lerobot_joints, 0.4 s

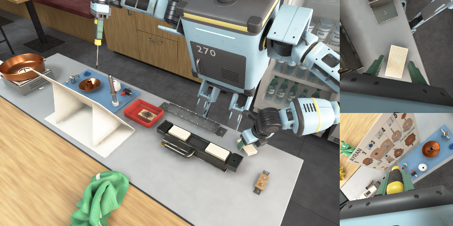R joints 145 83 -89 122 100 -101 -111, 394 -408 380, 32 1 -95, -46 -87 -16, 29. L joints 72 73 -83 131 -102 67 -69, 279 264 22, -18 -26 -95, -82 57 0, 65. Torso joints 440. Base. Camera 1006 387 802, -60 -43 -67, -57 82 -1
{"right_j1.pos": 145.0, "right_j2.pos": 83.1, "right_j3.pos": -88.6, "right_j4.pos": 121.9, "right_j5.pos": 99.6, "right_j6.pos": -101.2, "right_j7.pos": -111.1, "right_grip.pos": 26, "left_j1.pos": 72.3, "left_j2.pos": 72.7, "left_j3.pos": -82.6, "left_j4.pos": 130.6, "left_j5.pos": -102.3, "left_j6.pos": 67.2, "left_j7.pos": -69.1, "left_grip.pos": 59, "t1.pos": 440.5, "forward.pos": 0.0, "left.pos": 0.0, "turn_left.pos": 0.0}

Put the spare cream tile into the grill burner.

{"right_j1.pos": 145.0, "right_j2.pos": 83.1, "right_j3.pos": -88.6, "right_j4.pos": 121.9, "right_j5.pos": 99.6, "right_j6.pos": -101.2, "right_j7.pos": -111.1, "right_grip.pos": 0, "left_j1.pos": 72.3, "left_j2.pos": 72.7, "left_j3.pos": -82.6, "left_j4.pos": 130.6, "left_j5.pos": -102.3, "left_j6.pos": 67.2, "left_j7.pos": -69.1, "left_grip.pos": 57, "t1.pos": 440.5, "forward.pos": 0.0, "left.pos": 0.0, "turn_left.pos": 0.0}
